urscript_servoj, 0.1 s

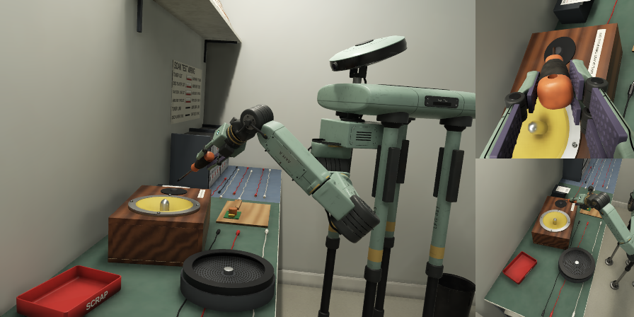R joints -79 78 51 120 63 77 55, 652 21 267, 40 -72 -57, -86 -8 -50, 31. Torso joints 611. Base. Camera 865 1229 462, -25 -96 -15, -97 24 7
servoj([-1.3837, 1.3552, 0.8971, 2.0906, 1.0994, 1.3384, 0.9572])
rq_move(188)
set_torso([0.611])
set_base([0.000, 0.000, 0.0000])

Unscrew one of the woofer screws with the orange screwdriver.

servoj([-1.2472, 1.5638, 0.8632, 1.9129, 1.0998, 1.5113, 1.1779])
rq_move(255)
set_base([0.000, 0.000, 0.0002])
